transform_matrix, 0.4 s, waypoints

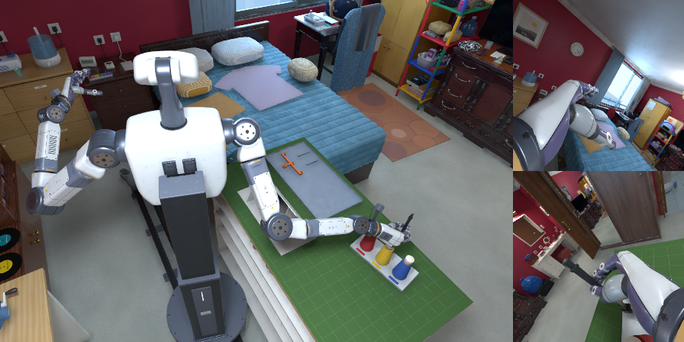R -189 -821 208, 40 -85 -35, -91 -40 -7, 6, tips 15 35 125, 25 54 126, 7 57 125, -10 40 61, -20 37 57. L 523 319 557, 47 -87 -16, -83 -37 -42, 96, tips 15 12 123, 21 -106 124, 4 -106 125, -13 -107 122, -28 -104 102. Base. Camera -793 -51 1276, 68 -17 -71, -22 -98 3
right matrix: 0.078 -0.913 0.399 -0.189 -0.348 -0.400 -0.848 -0.821 0.934 -0.073 -0.349 0.208; gripper: 0.006; thumb: 0.015 0.035 0.125; index: 0.025 0.054 0.126; middle: 0.007 0.057 0.125; ring: -0.010 0.040 0.061; little: -0.020 0.037 0.057
left matrix: -0.305 -0.827 0.473 0.523 -0.335 -0.372 -0.866 0.319 0.891 -0.422 -0.164 0.557; gripper: 0.096; thumb: 0.015 0.012 0.123; index: 0.021 -0.106 0.124; middle: 0.004 -0.106 0.125; ring: -0.013 -0.107 0.122; little: -0.028 -0.104 0.102
base: 0.000 0.000 0.000

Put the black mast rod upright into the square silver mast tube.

right matrix: 0.079 -0.913 0.400 -0.191 -0.350 -0.401 -0.847 -0.821 0.933 -0.073 -0.351 0.210; gripper: 0.032; thumb: 0.015 0.019 0.124; index: 0.025 0.073 0.126; middle: 0.007 0.072 0.125; ring: -0.010 0.040 0.063; little: -0.020 0.038 0.057
left matrix: -0.305 -0.827 0.473 0.523 -0.336 -0.372 -0.866 0.319 0.891 -0.423 -0.164 0.557
base: -0.001 0.000 -0.001
